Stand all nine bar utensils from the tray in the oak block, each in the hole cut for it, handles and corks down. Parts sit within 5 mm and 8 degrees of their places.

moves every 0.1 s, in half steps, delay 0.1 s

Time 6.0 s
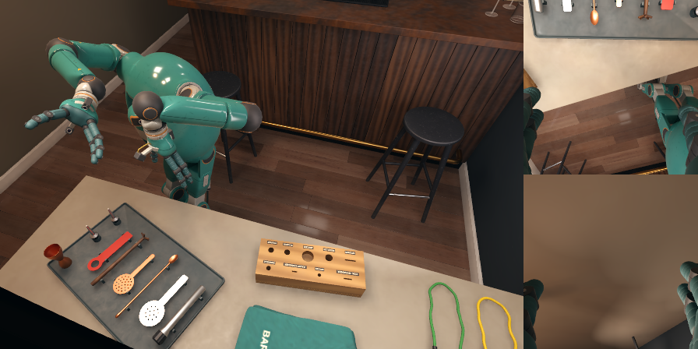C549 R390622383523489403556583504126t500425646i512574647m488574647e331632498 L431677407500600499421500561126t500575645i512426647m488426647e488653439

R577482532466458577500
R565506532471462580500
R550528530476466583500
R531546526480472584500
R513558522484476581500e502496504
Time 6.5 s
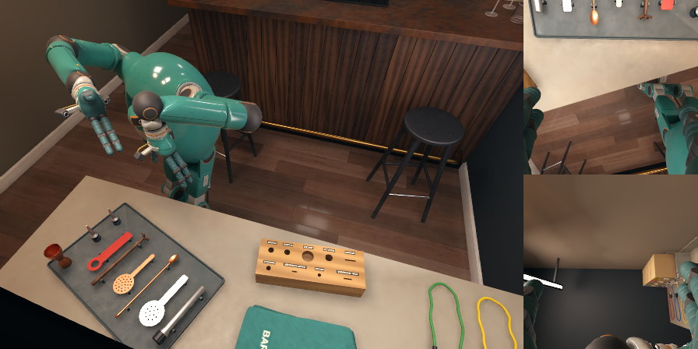C549 R408623391562499422485598487126t500425646i512574647m488574647e332630500 L431677407500600499421500561126t500575645i512426647m488426647e488653439

R493564516488480579500e497500501
R474570508492486577500e501498503
R459566503494490573500e503496502
R450558503497494568500e505492503
R442556500501496566500e505498503
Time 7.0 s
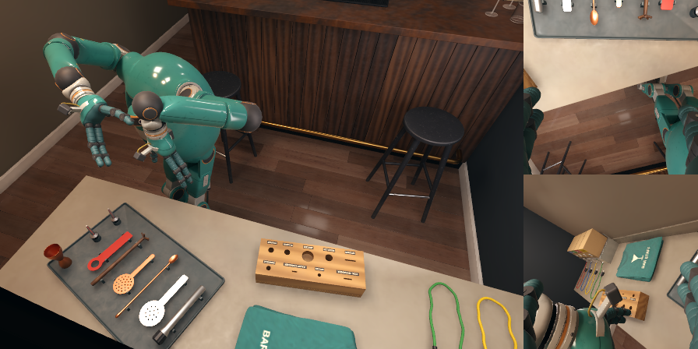C549 R403641394560538429428564473126t500425646i512574647m488574647e332629500 L431677407500600499421500561126t500575645i512426647m488426647e488653439

R443554501500496563500e507498500
R450546503500496558500e511496502
R450544503504496551500e510502499
R452534502504498544500e510500499
R459524503504498537500e511498502
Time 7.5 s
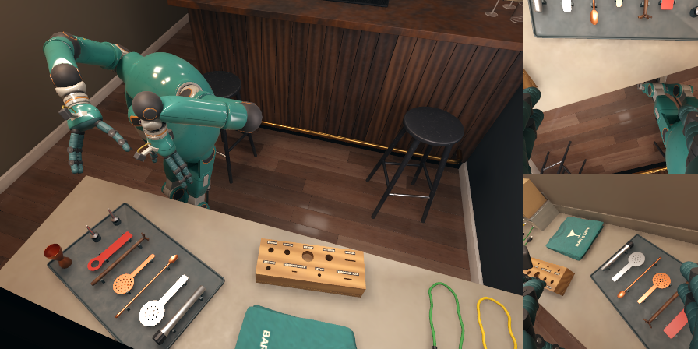C549 R389654394537563432407523471126t500425646i512574647m488574647e334629500 L431677407500600500421500561126t500575645i512426647m488426647e488654439

R466520503503500530500e505502499
R473512503501500522500
R481510500501500514500 L500502500
R490500501500500507500
R497500501501500503500
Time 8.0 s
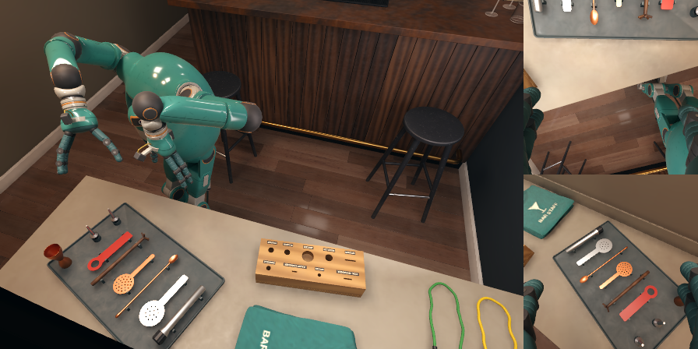C549 R380659395520572433405499470126t500425646i512574647m488574647e335629500 L431677407500600499421500561126t500575645i512426647m488426647e488653439

hold
hold
hold
R502492501t500507500i500494500m500494500 L512508503497500505500
R502484501t500512500i500488500m500488500 L525516505496500511500
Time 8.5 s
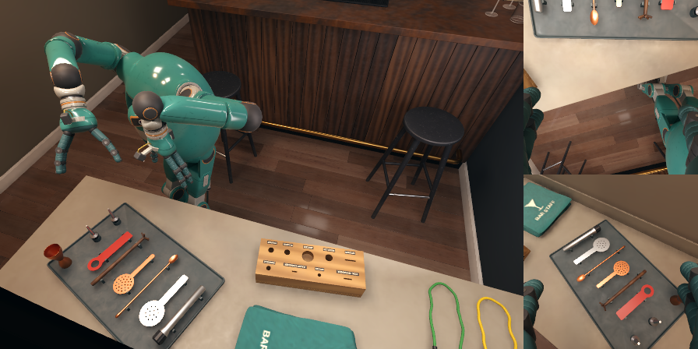C549 R379658395519572433405498470126t500426646i512572647m488572647e335629500 L432678407498600499421500561126t500575645i512426647m488426647e490652442

R502478501t500511500i500489500m500489500 L542522508497500510500
R502480501t500509499i500490499m500490499 L549528508
R500484500t500507500i500489500m500489500 L544528508500500496500
R498486499t500506500i500489500m500489500 L536524505504500489500
R498484499t500506500i500488500m500488500 L527518505506500490500
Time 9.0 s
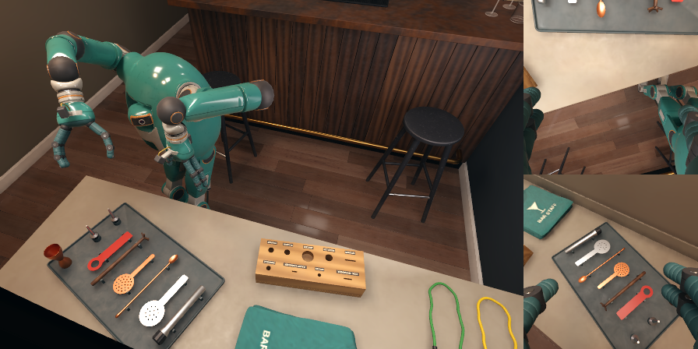C549 R380653395520572433405498470095t500442646i512554647m488554647e337628500 L443684409498600498421499561126t500575645i512426647m488426647e497646457

R501484498t500506500i500489498m500489498 L523514504
Rt500507500i500489494m500489494 L514508504
Rt500508500i500488488m500488488 L506502501
Rt500509499i500487486m500487486
Rt500509495i500489490m500489490
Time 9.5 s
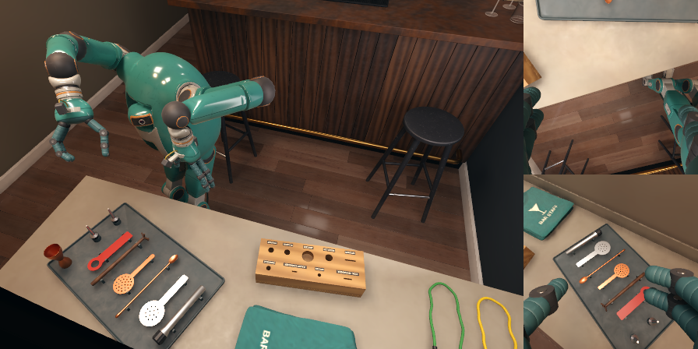C549 R380651395519572433405498470069t500451646i512537639m488537639e339629500 L446686410500600500421500561126t500575645i512426647m488426647e498645459

Rt500509491i500491494m500491494
Rt500509488i500498498m500497498
Rt500512488i500497499m500497499
Rt500510492 B500502502
Rt500507498i500499500m500499500 B501505505
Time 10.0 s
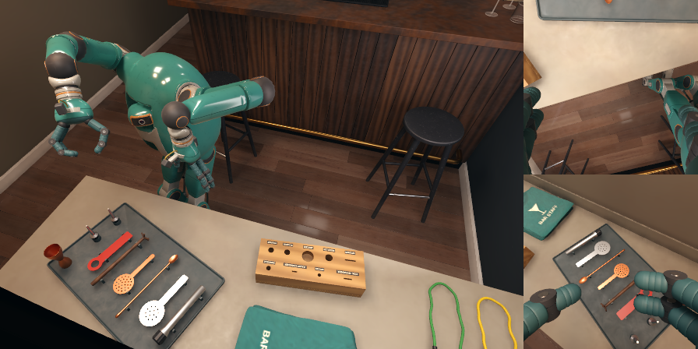C549 R380651395520572433405498470043t500467632i512527631m488527630e339629500 L446686410500600500421500561126t500575645i512426647m488426647e498645459

Rt500501503i500494498m500494498 B501508507
Rt500496502i500499500m500499500 B501510509
Rt500502498 B502513512
Rt500503497i500502501m500502501 B502516515
R500500500 B502518518
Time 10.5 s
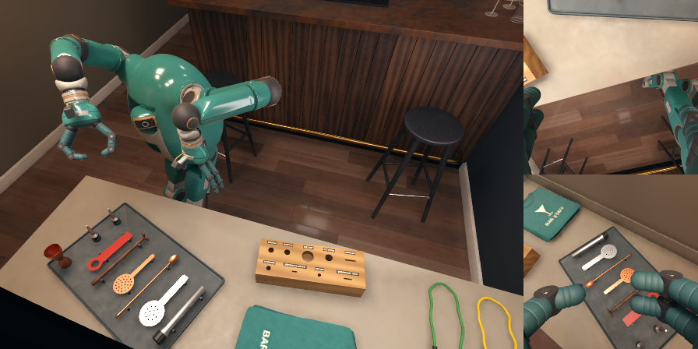C549 R388651391522572434406498467037t500470631i512525630m488525630e343629495 L454686408500600500419500558126t500575645i512426647m488426647e503645459

B503520520
Rm500501500 B503523522
B503525524
R501500498 B503527526
B504530528
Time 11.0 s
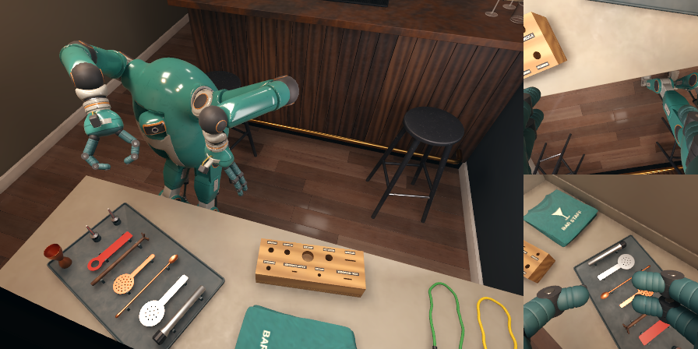C549 R411651382528572436409498458036t500473630i512526630m488526630e357628481 L475686405500600500414500551126t500575645i512426647m488426647e521645461

B504532529
B504533531
B504534533
B504536534
B504537535
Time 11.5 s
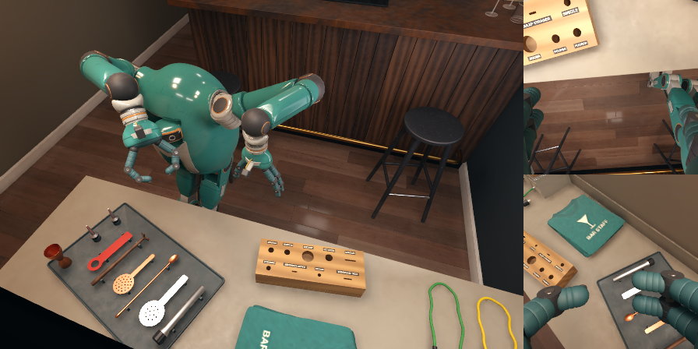C549 R442651373535572440415498448036t500473630i512526630m488526630e377628465 L503686403500600500408500540126t500575645i512426647m488426647e542645464

B504538536
B504539538
B504540538
B504540538
B505540538
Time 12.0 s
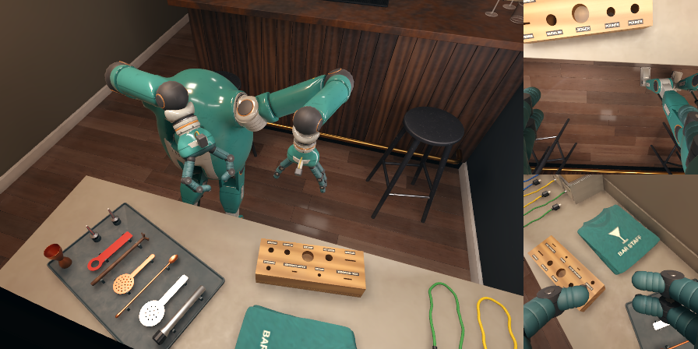C549 R480651368543572446423498437036t500473630i512526630m488526630e403628449 L536686406500600500404500527126t500575645i512426647m488426647e566645472

B505540539
B504540539
B504540538
L501500503 B504540537
B504539537
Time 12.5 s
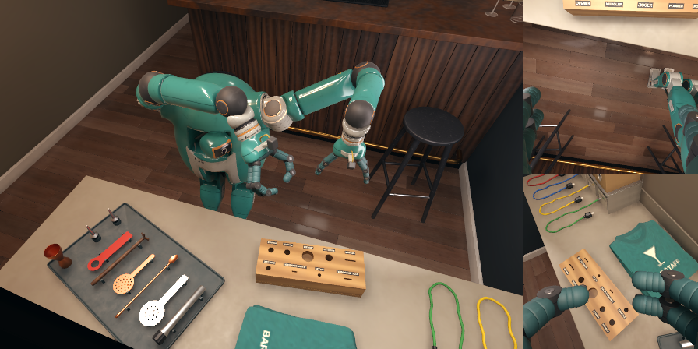C549 R515651368550572452432498427036t500473630i512526630m488526630e425629439 L566686413500600500401500514126t500575645i512426647m488426647e585645481

B504538536
B505537535
B504536534
B504534533
B504533531
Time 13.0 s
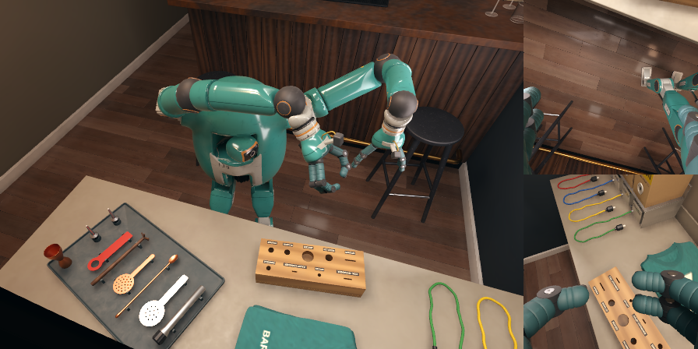C549 R555651373556572459443498418036t500473630i512526630m488526630e458629430 L598686425500600500400500500126t500575645i512426647m488426647e609645496

B504531530
B503529528
B503527526
B503525524
B503523522
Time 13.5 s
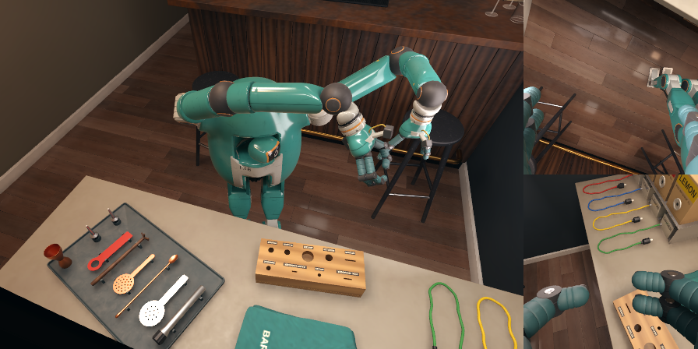C549 R582651380560572465452498412036t500473630i512526630m488526630e479628427 L620686436500600500401500489126t500575645i512426647m488426647e623645508

B503520519
B502518517
B502515514
B502513512
B501510510
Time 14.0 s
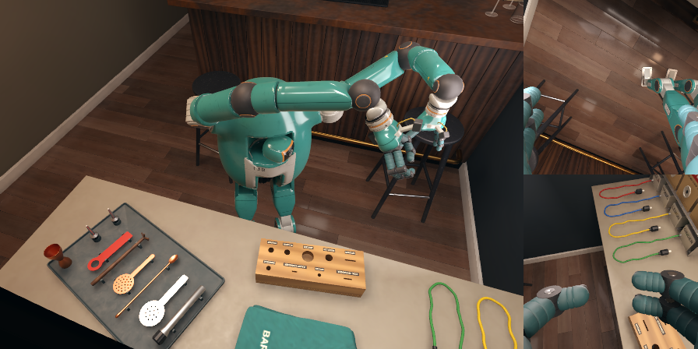C549 R596651385562572469457498410036t500473630i512526630m488526630e491629426 L631686443500600500401500484126t500575645i512426647m488426647e629645515

B501507507
B501504504
hold
hold
hold
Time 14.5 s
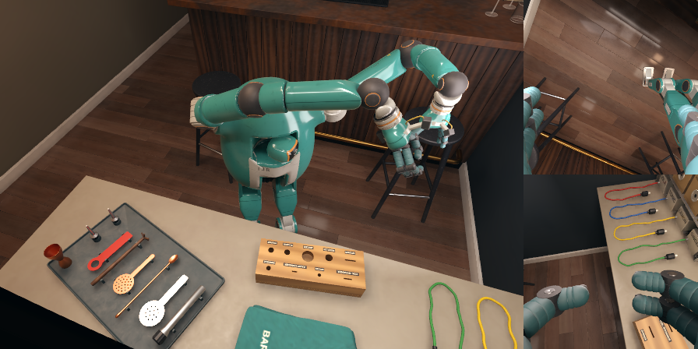C549 R601651386562572470458498409036t500473630i512526630m488526630e495628426 L634686445500600500402500482126t500575645i512426647m488426647e632645517

hold
hold
hold
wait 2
R483506490502500501500
R462512478503502502500
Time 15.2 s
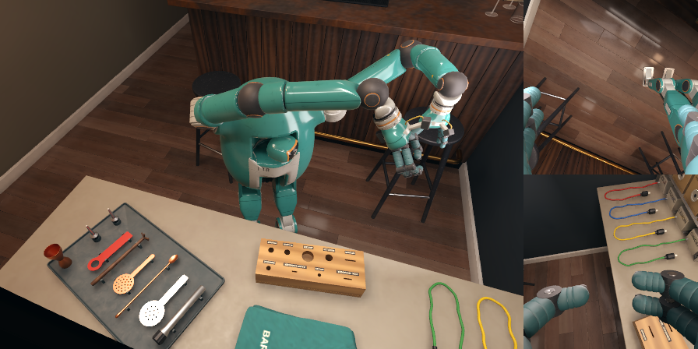C549 R601651386563572470458498409036t500473630i512526630m488526630e495628426 L634686445500600500402500482126t500575645i512426647m488426647e632645517

R442518465506506501500
R427522462510508503500
R411528454515510506500
R398534449520514510500
R390540446524518510500
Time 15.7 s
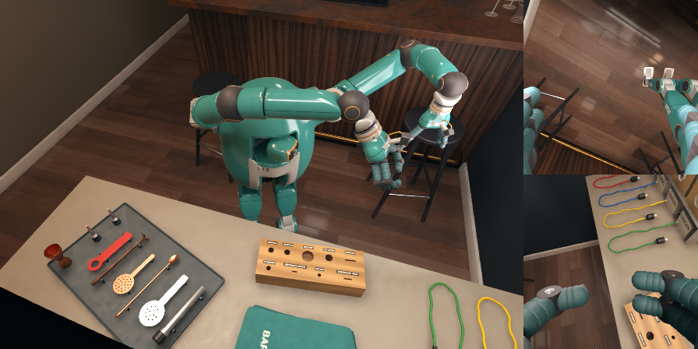C549 R582658376558577473452505412036t500473630i512526630m488526630e476626414 L634686445500600500402500482126t500575645i512426647m488426647e632645517

R386542449524520510500e424504467
R385544450525522513500e428504476
R386544453525524513500e436508478
R386546453527526514500e441514479
R385544455526528515500e445514483
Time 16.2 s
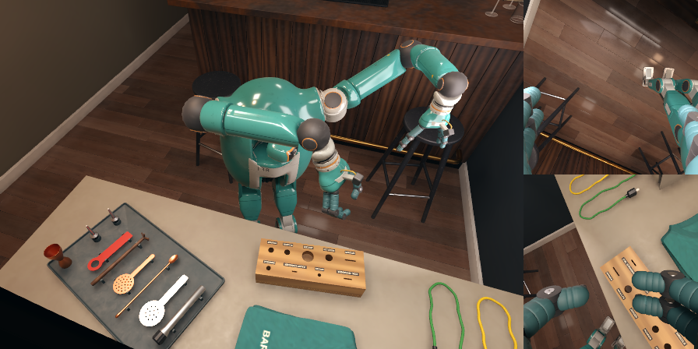C549 R550670363545587481434518427036t500473630i512526630m488526630e456628407 L634686445500600500402500482126t500575645i512426647m488426647e632645518

R385552455526530515500e449516484
R387548459524530514500
R386550460521532515500
R385550462519536516500
R384552464519538516500
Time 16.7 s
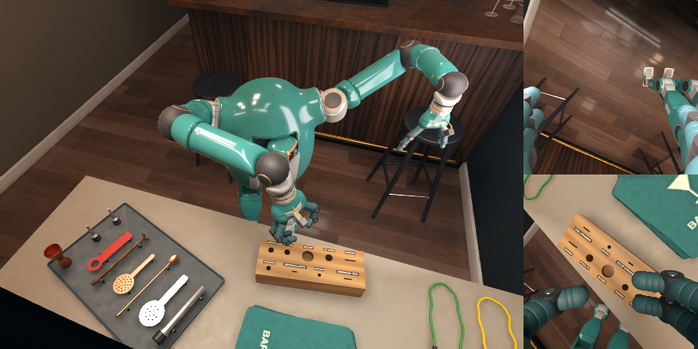C549 R522682353531595490416522450036t500473630i512526630m488526630e445632404 L634686445500600500402500482126t500575645i512426647m488426647e632645517

R384552464518538513500e458516496
R384554464515538514500e459514499
R385552467513538513500e459516499
R385560471512538512500e458522496
R385552471507538511500
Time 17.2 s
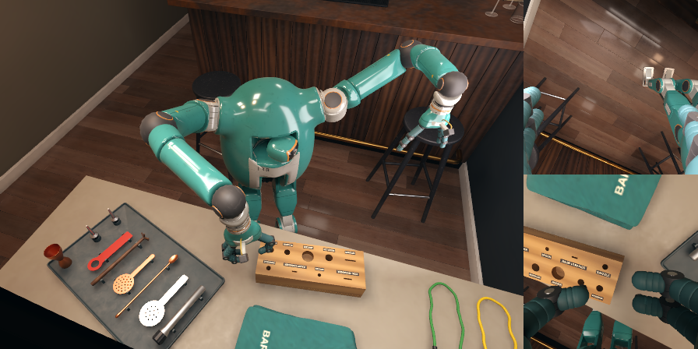C549 R487698343516599498402515490036t500473630i512526630m488526630e430637403 L634686445500600500402500482126t500575645i512426647m488426647e632645517

R384556473507538511500
R384562473507538511500
R384558473504538509500
R384556475503536507500
R383558477503534507500e466526503
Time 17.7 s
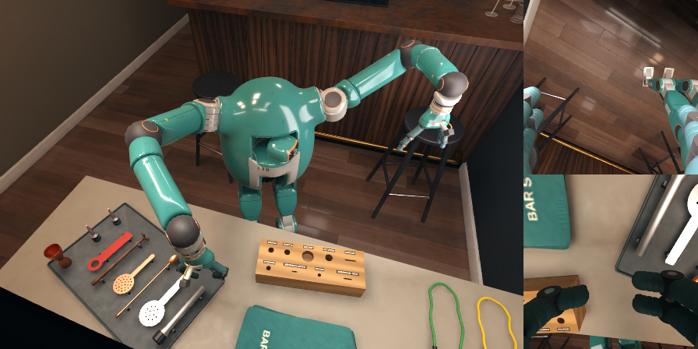C549 R458712337507600500403507522036t500473630i512526630m488526630e421643403 L634686445500600500402500482126t500575645i512426647m488426647e632645517

R385560478500532507500e471526502
R387560479499530506500
R391554480500528504500
R401554486500524504500
R415546487500518504500
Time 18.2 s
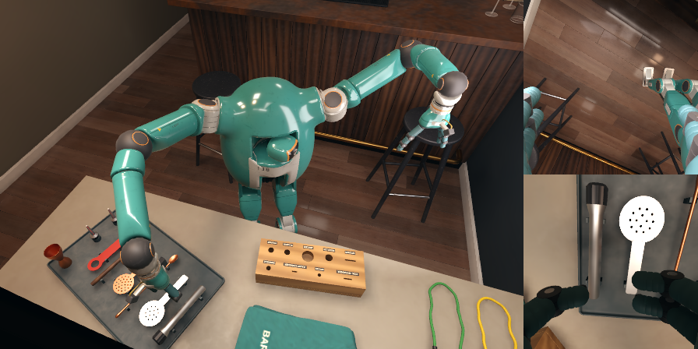C549 R424729331501600500415501552036t500473630i512526630m488526630e411654403 L634686445500600500402500482126t500575645i512426647m488426647e632645517

R430536489499514502500
R442530491499510502500
R457522493
R472516497
R485508498
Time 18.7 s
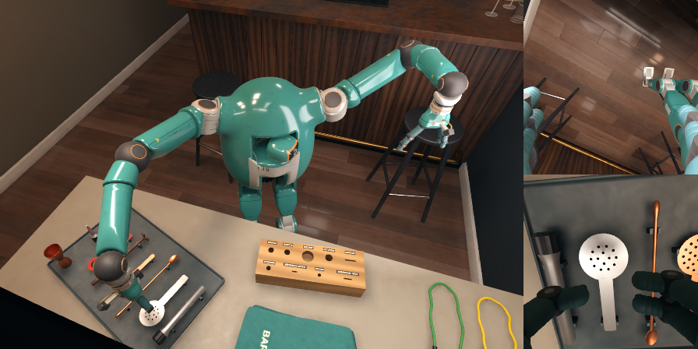C549 R408737329500600499420500560036t500473630i512526630m488526630e409661402 L634686445500600500402500482126t500575645i512426647m488426647e632645518

R492504498
hold
hold
hold
R513512510
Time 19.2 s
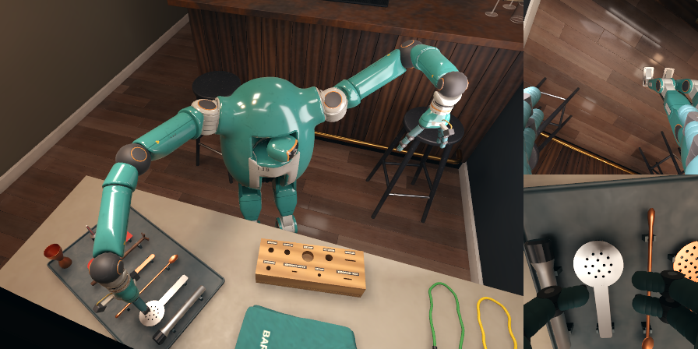C549 R407738329499600499420500560036t500473630i512526630m488526630e409662402 L634686445500600500402500482126t500575645i512426647m488426647e632645517

R525526520
R534540529500498500500e489486510
R541550533
R541558533
R536560529500498500500e487518502
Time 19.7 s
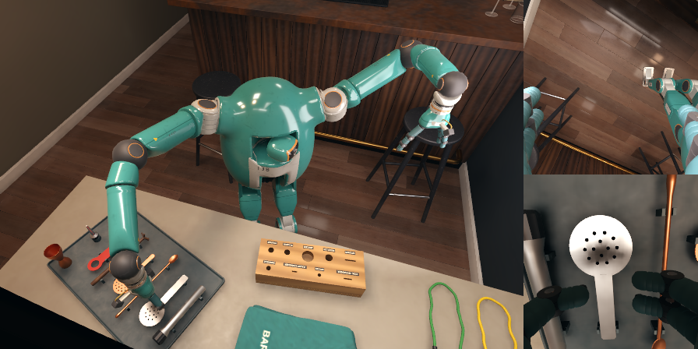C549 R416750336499600499419500559036t500473630i512526630m488526630e407660404 L634686445500600500402500482126t500575645i512426647m488426647e632645517

R525554520
R513548513
R509534505
R503524502
R500512500
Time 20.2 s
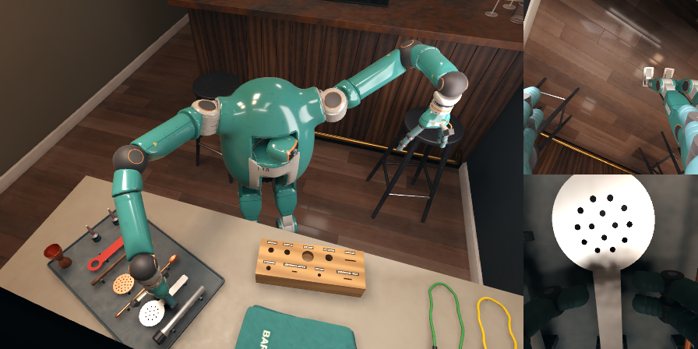C549 R420760339499600499419500558036t500473630i512526630m488526630e406665403 L634686445500600500402500482126t500575645i512426647m488426647e632645517

hold
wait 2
Rt500505500i500495500m500495500
hold
Rt500505500i500495500m500495500
Rt500503500i500495500m500495500
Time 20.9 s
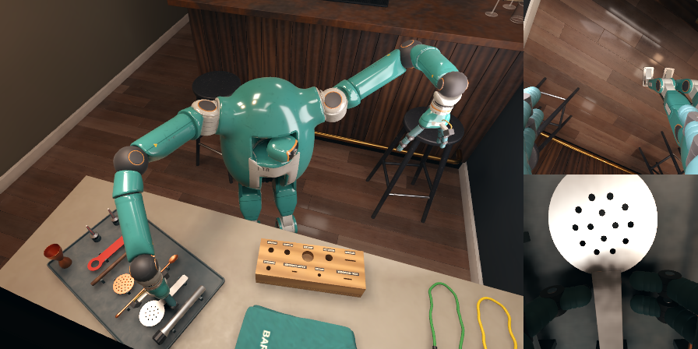C549 R420761339499600499419500558028t500477630i512522630m488522630e406665403 L634686445500600500402500482126t500575645i512426647m488426647e632645517

Ri500495500m500495500
Rt500502500i500495500m500495500
Rt500503500i500495500m500495500
Rt500499500i500501500m500495500
Rt500501498i500499499m500499499
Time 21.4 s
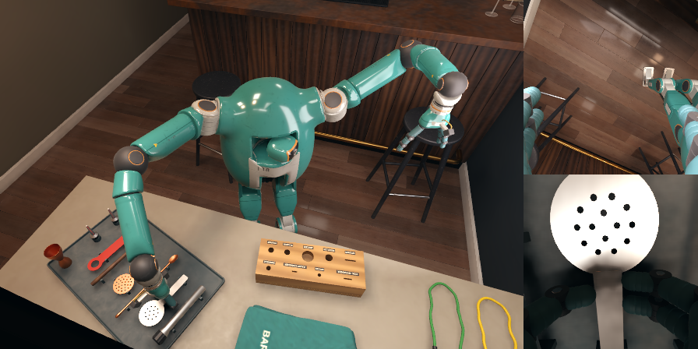C549 R420761339499600499419500558021t500479630i512517631m488517631e406665403 L634686445500600500402500482126t500575645i512426647m488426647e632645517

Rt500505497i500496498m500497498
Rt500509495i500493497m500495497
Rt500509496
Ri500493497m500493497
Rt500505499i500495498m500495498
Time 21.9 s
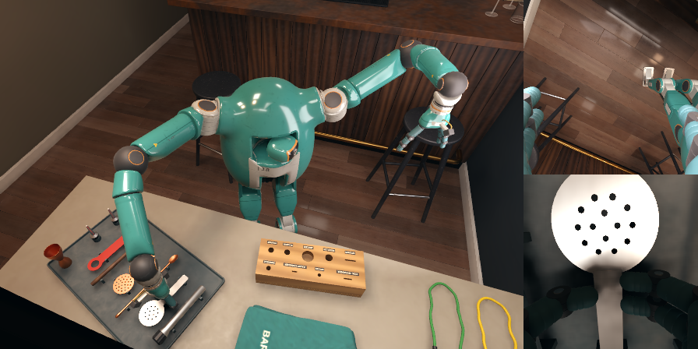C549 R420761339499600499419500558017t500481628i512515630m488515630e406665403 L634686445500600500402500482126t500575645i512426647m488426647e632645517

Rt500502500i500498500m500498500
hold
R500504500
R500502500
R500498500
R500492500
R500484500
R500472500
R503462499
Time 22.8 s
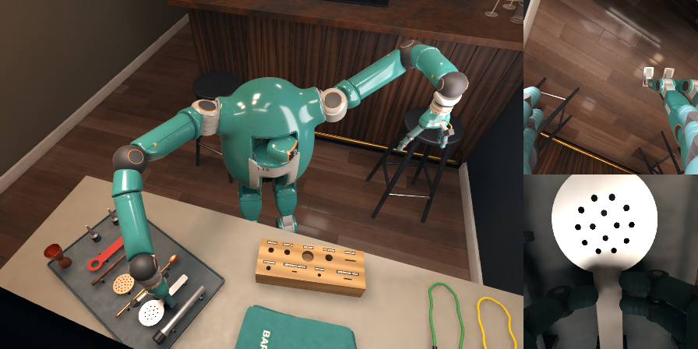C549 R420759339499600499419500558017t500481629i512515630m488515630e406664403 L634686445500600500402500482126t500575645i512426647m488426647e632645517

R517452499497498501500
R539446497492494505500
R564442494487488511500
R587442494479484516500
R605444495474482517500
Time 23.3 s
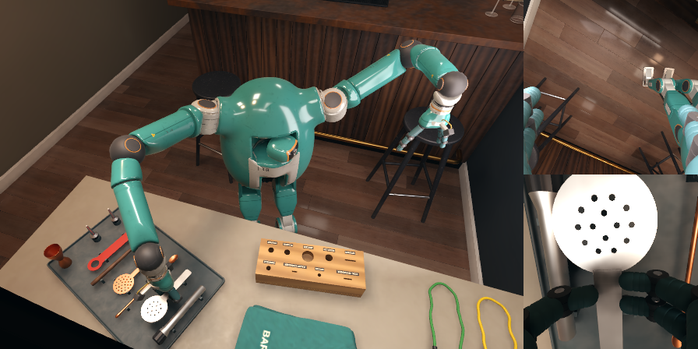C549 R430745338494599492415500553017t500481629i512515630m488515630e408653405 L634686445500600500402500482126t500575645i512426647m488426647e632645517

R614444496470478519500e545452494
R616448497466476522500
R618454498461474523500
R620454497457472521500
R621460500456474520500
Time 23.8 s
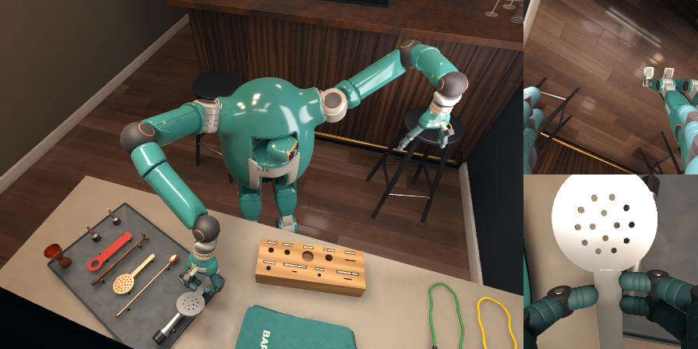C549 R461731336482589458406496533017t500481629i512515630m488515630e425640403 L634686445500600500402500482126t500575645i512426647m488426647e632645517

R620462502455476517500
R619464503454478515500e602482493
R621466504451480513500e610492495
R622468505448484509500e616504497
R623474508450488505500e620520497
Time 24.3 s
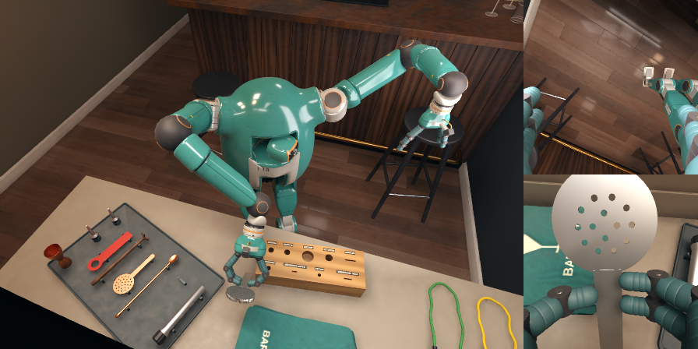C549 R494720335483560422402492516017t500481629i512515630m488515630e453637401 L634686445500600500402500482126t500575645i512426647m488426647e632645517

R624474511451492504500e623532504
R623474512452496502500e627542513
R622478514453500500500e627552522
R617486518459502499500t500502500i500497498m500498499e618562528
R607488519466502498500e602562532
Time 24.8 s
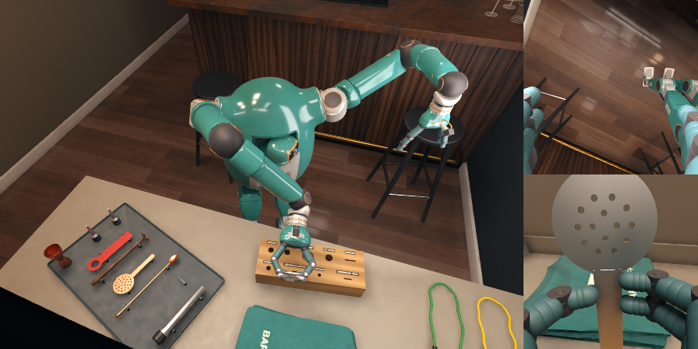C549 R524713338486524404401496514017t500481629i512515630m488515630e480646403 L634686445500600500402500482126t500575645i512426647m488426647e632645517

R591490519474502501500
R576498517480502502500
R561496515486502501500
R547498514491500499500
R530500508496500500500i500498499
